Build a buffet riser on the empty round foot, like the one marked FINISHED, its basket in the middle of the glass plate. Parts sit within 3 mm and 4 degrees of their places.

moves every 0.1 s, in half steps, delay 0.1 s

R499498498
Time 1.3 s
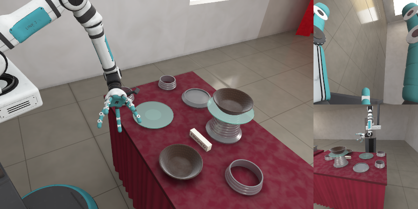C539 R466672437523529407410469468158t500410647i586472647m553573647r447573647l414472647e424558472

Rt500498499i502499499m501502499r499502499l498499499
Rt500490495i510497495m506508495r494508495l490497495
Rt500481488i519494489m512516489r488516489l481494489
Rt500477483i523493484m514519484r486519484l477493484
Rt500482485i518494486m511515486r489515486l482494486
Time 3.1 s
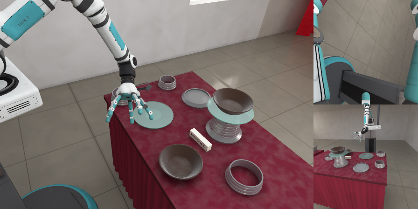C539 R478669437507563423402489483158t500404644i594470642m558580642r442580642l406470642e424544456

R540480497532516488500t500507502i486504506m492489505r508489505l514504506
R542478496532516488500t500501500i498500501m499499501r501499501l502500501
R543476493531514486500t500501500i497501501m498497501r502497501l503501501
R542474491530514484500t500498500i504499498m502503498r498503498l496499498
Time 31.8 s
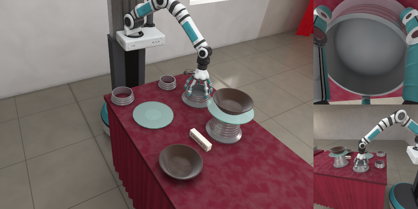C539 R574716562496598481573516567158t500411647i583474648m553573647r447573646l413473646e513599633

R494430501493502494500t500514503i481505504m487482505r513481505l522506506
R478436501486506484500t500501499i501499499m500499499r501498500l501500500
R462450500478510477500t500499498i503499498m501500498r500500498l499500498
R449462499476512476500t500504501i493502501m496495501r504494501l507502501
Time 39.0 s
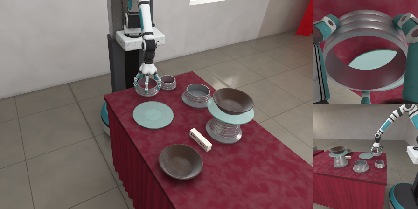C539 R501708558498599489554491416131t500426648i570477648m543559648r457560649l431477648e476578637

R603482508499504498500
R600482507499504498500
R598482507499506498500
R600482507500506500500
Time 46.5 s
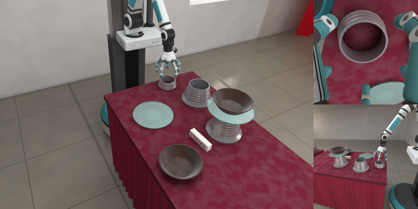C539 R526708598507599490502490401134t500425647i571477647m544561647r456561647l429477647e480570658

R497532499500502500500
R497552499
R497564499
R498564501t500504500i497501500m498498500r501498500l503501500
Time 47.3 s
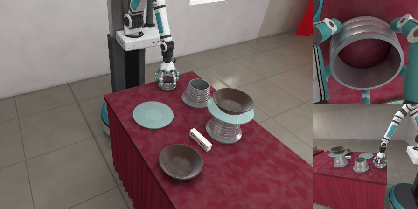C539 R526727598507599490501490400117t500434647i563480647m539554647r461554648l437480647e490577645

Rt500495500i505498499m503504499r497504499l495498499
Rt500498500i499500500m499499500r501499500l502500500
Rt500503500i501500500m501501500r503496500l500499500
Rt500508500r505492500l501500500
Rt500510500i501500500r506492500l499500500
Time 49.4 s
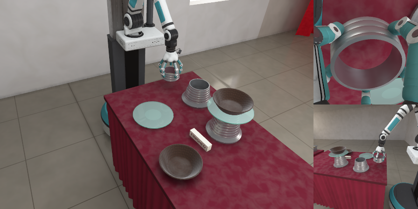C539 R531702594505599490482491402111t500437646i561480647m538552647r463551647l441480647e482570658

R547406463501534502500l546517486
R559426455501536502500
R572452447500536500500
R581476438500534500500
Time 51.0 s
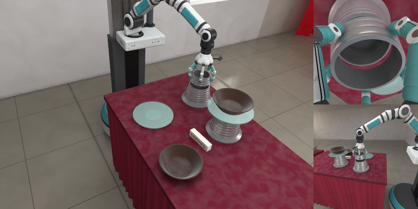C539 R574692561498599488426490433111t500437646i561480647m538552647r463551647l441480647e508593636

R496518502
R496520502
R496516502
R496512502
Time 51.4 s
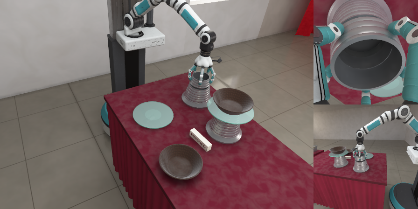C539 R574697562497599489426490433111t500437646i561480647m538552647r463551647l441481647e509594635

R496508502
R498508501
R498508501
R498504501
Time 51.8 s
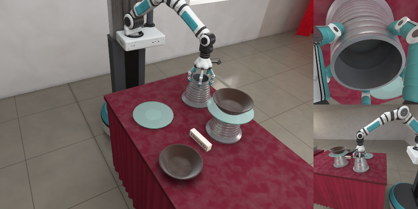C539 R574699562497599489426490433111t500437646i561480647m538552647r463551647l441481647e509595635

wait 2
R496500502t500518498i474508497m484478497r515476496l525510496
Rt500500499i500500501m500500501r500500501l500500501
Rt500499500i501500500m500501500r500501500l499500500
hold
Rt500500501m500499500r500499500
Rt500499500i500499500m501500500r499500500l499500500
Rt500497500i502499500m501502500r498502500l498499500
Rm501502500l497499500
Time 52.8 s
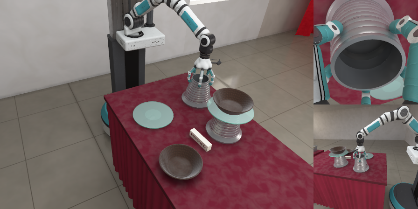C539 R574699562497599488426490433117t500434646i564479647m540555647r462553647l438480647e509595635

hold
Rm501500500l499500500
Ri499500500m500499500
Rt500501500m499498500
Rm499499500
R498484501t500497500i503499500m502502500r498503500l496499500
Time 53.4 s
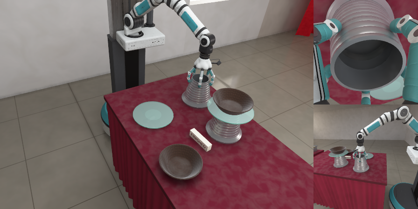C539 R574700562497599489426490433120t500432646i565479647m540555647r460555647l436479647e509595635

R498464501t500493500i507498500m504506500r495506500l493498500
R498444501t500497500i503499500m502502500r498502500l497499500
R496432502497500497500t500496500i504499500m502503500r497503500l496499500
R494434496489500490500t500494501i505498500m503505500r497505500l494498500
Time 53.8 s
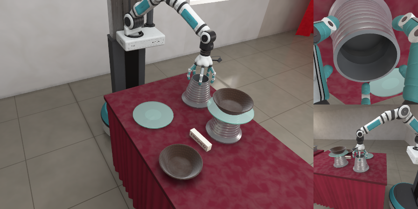C539 R574691562498599488426490433129t500427646i569478647m543559647r457559647l431478647e507591637

R487444491481502482500t500491500i509497500m505508500r495508500l491497500
R482456484476504476500t500490500i510497500m506509500r494509500l490497500
R478462477473506475500t500490500i510497500m507509500r493509500l490496500
R474468468473508475500t500489498i510497498m506508498r494508498l490497498
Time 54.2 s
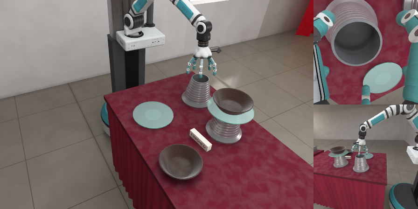C539 R572680559511596473424491436152t500416647i580474647m549568647r451568647l420474647e498581645

R471472461473508475500t500489496i510497496m506508496r494508496l490497496
R466472456474510477500t500489494i510497494m506508494r494508494l490497494
R461472450476512476500t500490494i511496493m507509493r493509493l489496493
R455474437478514477500t500489492i511496492m507509492r493509492l489496492
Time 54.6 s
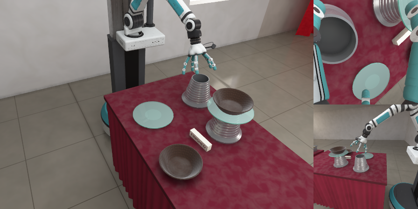C539 R566673549525585453418493443158t500402642i592470642m557578643r443578643l408470642e490576648

R449474422482518480500t500489492i511496492m507510492r493510492l489496492
R445480415489520485500t500489491i512496492m507510492r493510492l488496492
R444486412495522489500t500490492i512496492m508511492r492511492l488496492
R441492411498522492500t500493494r495507494
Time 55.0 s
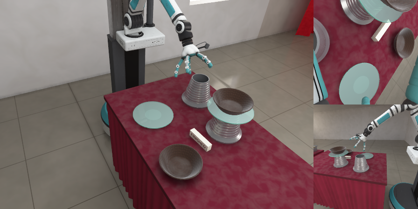C539 R555669531529575441410500456158t500388631i606465633m565590633r434590633l394465633e487577643

R441496411501520493500
R441496411500520491500
R441496411500520491500
R442500412500518491500
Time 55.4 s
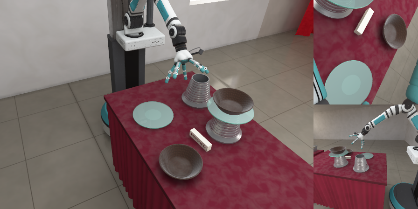C539 R543668511524574437405506470158t500383627i612464629m570596629r432594630l389464629e486583633

R442506412498518492500
R444518413498518492500
R446532417498516492500
R449548422501514493500
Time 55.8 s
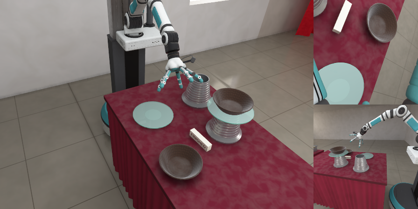C539 R531671491520573435402512483158t500383627i612464629m570596629r432594630l388464629e484593621

R454560429501514493500
R456568434501514493500
R459572440501512493500
R464572446499510494500
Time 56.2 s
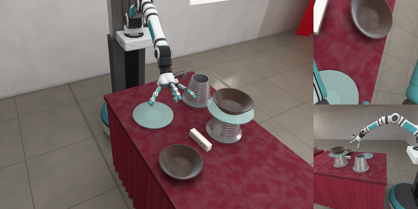C539 R520687473517573434402518495158t500383627i612464629m570596629r432594630l388464629e483609608

R471568456496508495500
R478558471496506495500
R486548484497504497500
R495532494495502498500
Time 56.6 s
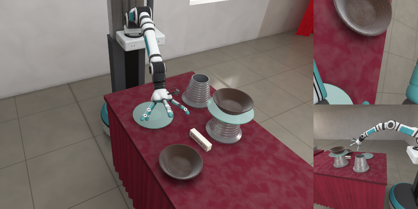C539 R515700466516572433402521499158t500383627i612464629m570596629r432594630l388464629e482621602

hold
R498498501
hold
hold
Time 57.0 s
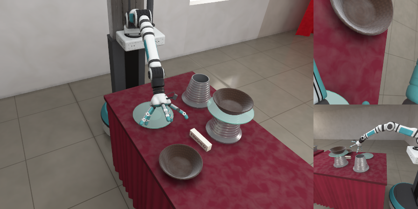C539 R515703465516570431402522499158t500383627i612464629m570596629r432594630l388464629e482622601

hold
hold
R502498504
hold
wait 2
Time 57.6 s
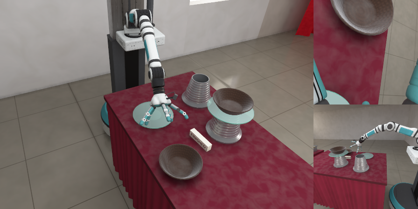C539 R515703465516570431402522499158t500383627i612464629m570596629r432594630l388464629e482622601

R497520503
R497544503502500499500
R497554503
R497548503500498500500
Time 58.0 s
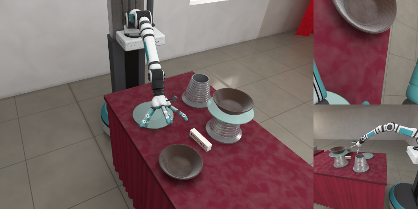C539 R515711466516571432402522499158t500383627i612464629m570596629r432594630l388464629e482626600

R497538508
R496526515
R495512522
R493504532
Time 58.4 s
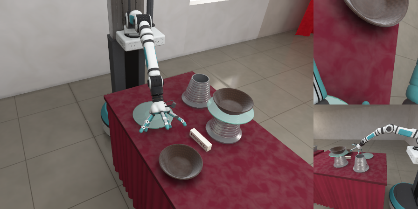C539 R514718468517571432402522498158t500383627i612464629m570596629r432594630l388464629e482626600

R490500540
R488498545
R484502560503500501500r497502498l495501497
R482506575r495502496l493502495
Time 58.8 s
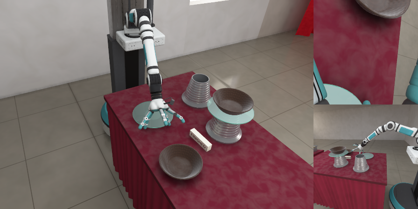C539 R512717477517570431403522499158t500383627i612464629m570596629r436594632l394461633e481616604

R480506584r493503495l491502494
R478504585500500500500r493502495l492502494
R478504585r493502495l493503495
R478506585504500500500l494503495
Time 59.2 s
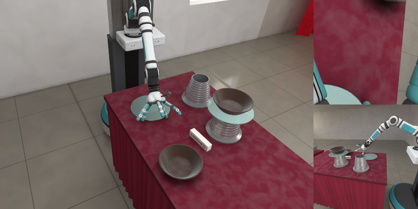C539 R508717494517569430403522499158t500383627i612464629m570596629r432595630l388462629e480603611

R478504585r494502496
R477504588r494502496
R477504588
R478502585l497501497
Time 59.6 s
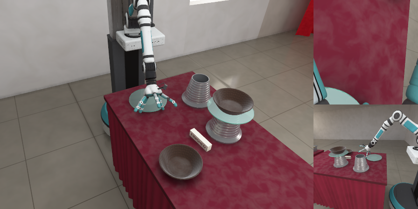C539 R504717510517570431403522499158t500383627i612464629m570596629r429597628l386464628e478594618

R478502585r497500497
R478502585
R480504584
R480504580
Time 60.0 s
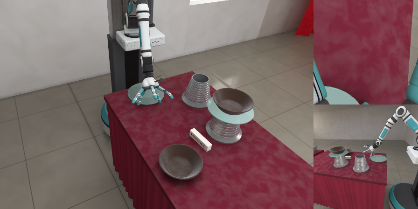C539 R500717527517570431403522499158t500383627i612464629m570596629r430595629l389464630e476586625

R483504567
R485504553r496503495l493500494
R492502530r496504495
Rr495505494
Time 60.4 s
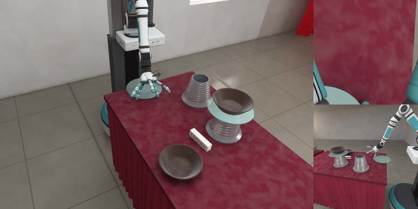C539 R497717539517570431403522499158t500383627i612464629m570596629r432593631l389464630e475583629

R497504508r494505493l493500494
Rr495504494l493500494
hold
hold
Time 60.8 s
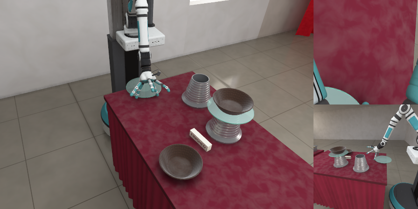C539 R497717540517571431403522499158t500383627i612464629m570596629r430595629l386463627e475583629

Rr496505494
Rl497501497
Rr496505494
Rl498500498
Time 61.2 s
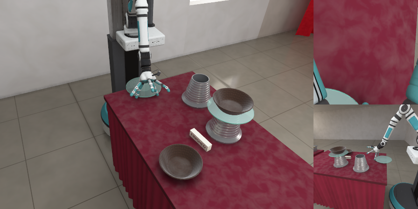C539 R497718540517571432402522499158t500383627i612464629m570596629r429597627l386465627e475583629

hold
Rr498503496l498499497
R498486496l499499498
R501466488t500501500m499499500r499502497l500499499
R502448486498500501500t500504503i496501503m497496503r503497503l503499502
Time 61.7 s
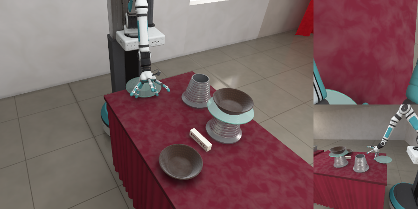C539 R497713539516571432402522499158t500383627i612464629m569595630r430595629l389465630e475582631

R503438492497498499500t500507506i492503505m495493505r505494505l507501504
R513434490490496498500t500510508i489504507m494492506r507492506l510502506
R531436481480494496500t500511509i489504508m494491507r507491508l511503508
R552450469472492493500t500511508i489503508m494491507r507491508l511503508
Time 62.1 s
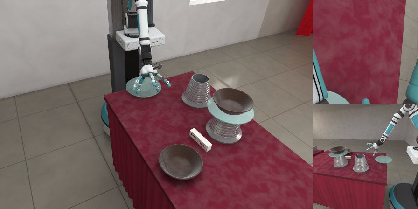C539 R502699535521563425403524493158t500395637i600468637m562586637r438586637l399467637e474577638

R566470463469490490500t500511508i489503508m494492507r506491508l510503508
R570482461469490490500t500510507i489503507m494492507r507491507l510504507
R566484463472490491500t500510506i489504506m494492506r507491506l511504506
R556486469479492492500t500509503i489504503m493491504r507490504l511504504
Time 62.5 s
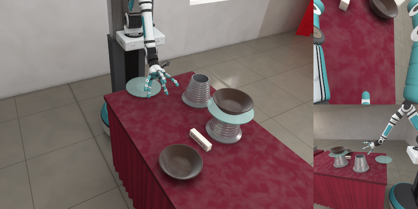C539 R518695526530545416406527481158t500408646i587472646m555576645r446575645l412472645e479581633

R542488476486494493500t500508501i489504501m493490502r507490502l511504502
R525492486491496495500t500506500i490503500m494491501r506492501l510503501
R506496495i491503500m495493500r505493500l509503500
Rt500503500i491503500m495493500r505492500l509503500
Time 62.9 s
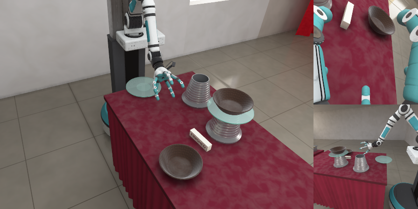C539 R523694523533539414407528478147t500416646i575476646m548565646r453565647l424475647e482584630

Rt500505500i490503500m494492500r506492500l510503500
Rt500508500i490503500m494491500r506491500l510503500
Rt500509500i490503500m493491500r507491500l511503500
Rt500510500i489504500m493491500r507491500l511503500
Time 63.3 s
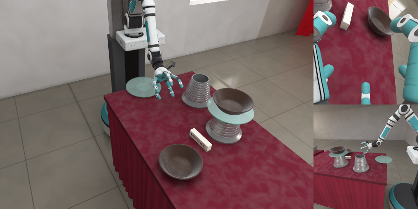C539 R522694523533539414407528477124t500425647i563479646m540555646r461554647l436479647e482584630

R498500501t500510500i489504500m493491500r507491500l511504500
Rt500510500i489504500m493491500r507491500l511504500
Rt500510500i489503500m493491500r507491500l511504500
Rt500509500i489503500m493491500r507491500l511503500
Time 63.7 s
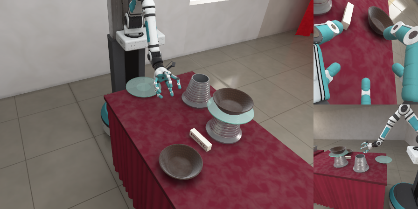C539 R522694523533539414407528477094t500439647i548484646m531543646r470542647l451484647e482584629

R496498502t500509500i489504500m493491500r507490500l511503500
Rt500509500i489504500m493490500r507490500l511504500
Rt500510500i490503500m493490500r506491500l510504500
Rt500511500i496501500m497496500r503496500l505502500 B497499500
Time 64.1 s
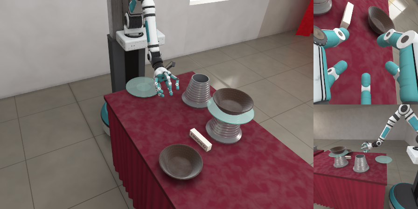C539 R522694523533539414407528477071t500449647i537488646m524533647r477532647l463488647e482584629

Rt500511500i497501500m498496500r502497500l504501500 B490498500
Rt500511500m498497500r501498500 B482498500
Rt500502500i495502499m497495499r503495499l506502499 B474497500
Rt500511496i482506493m488484493r511484493l518506493 B467495500
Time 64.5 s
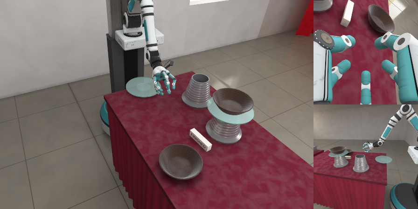C539 R518694529533539414407528478056t500461647i533489646m521528646r479528647l467489647e478584636

Rt500502500i500500501m500500501r500501500l499500500 B460494500
Rt500506499i496501499m497496499r503496499l504501499 B455494500
Rt500498502i509497503m505508503r495508503l491497503 B449493500
Rt500499501 B444492500
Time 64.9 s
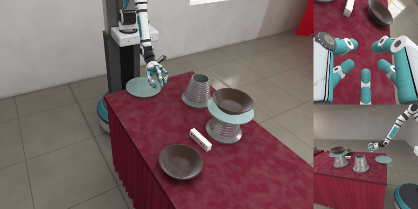C539 R507694545533539414407528478045t500467646i528491645m517523645r483523645l472491645e466584652

B440492500
B437492500
Rm501501500r499501500 B434491500
B432490500
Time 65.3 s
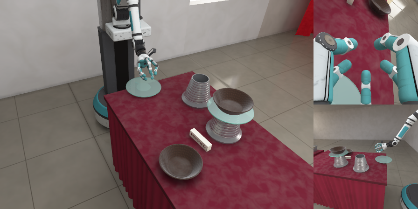C539 R491694568533539414407528477054t500465647i533489646m520528647r480528646l467489647e451584675

B430490500
B430491500
B431491500
B433491500
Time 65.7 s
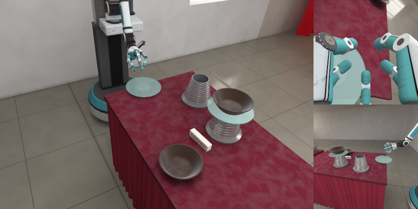C539 R471694597533539414407528477054t500465647i533489646m520529646r479529646l467489647e433584700

B435491499
B438491499
B442492500
B447493500
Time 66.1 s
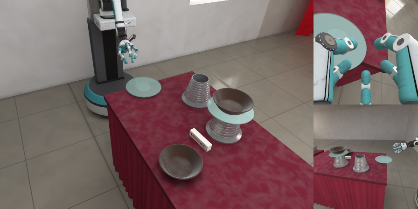C539 R457694617533539414407528478054t500465647i533489646m520529646r479529646l467489647e417584723

B453493500
B459494500
B465495500
B471496500
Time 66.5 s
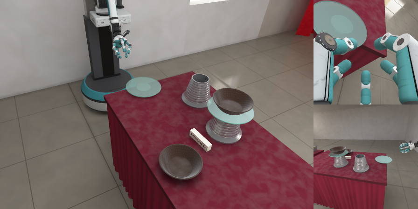C539 R446694632533539414407528478054t500465647i533489646m520529646r479529646l467489647e406584739

B478497500
B486498500
hold
hold
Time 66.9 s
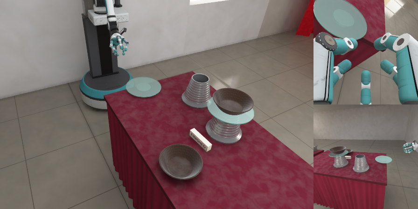C539 R442694638533539414407528478054t500465647i533489646m520529646r479529646l467489647e402584744

hold
hold
hold
R507514497497498497500
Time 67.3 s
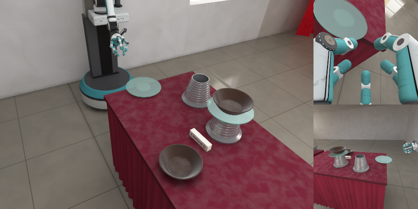C539 R443694638533539414407528478054t500465647i533489646m520529646r479529646l467489647e403584744

R522534490492498497500
R534554484487496495500
R542564481481494493500
R545574479478494490500
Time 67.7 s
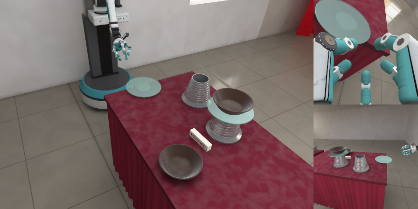C539 R451707633537528411409530471054t500465647i533489646m521529646r479529646l467489647e409596734

R548578475475494489500
R548580475475494489500
R548576475475496489500
R545562473480496490500
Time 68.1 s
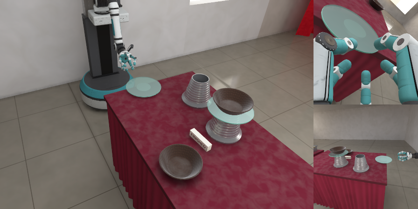C539 R461722628542511410412530463054t500465647i533489646m521529646r479529646l467489647e418622721

R539546469485496491500
R527526468489498494500
R520514471492498497500
R510502484
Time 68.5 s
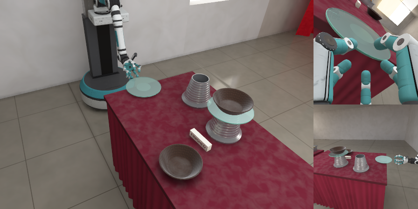C539 R468729621544500410414531458054t500465647i533489646m521529646r479529646l467489647e421637718

R500498496499500498500
hold
R498498501
hold
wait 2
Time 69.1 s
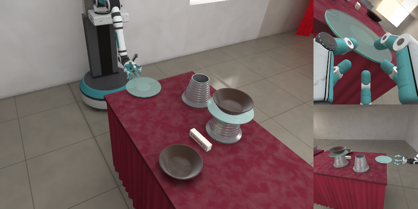C539 R469729620544500410415531458054t500465647i533489646m521529646r479529646l467489647e421638718

R500498500
hold
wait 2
R506498484
R514500467
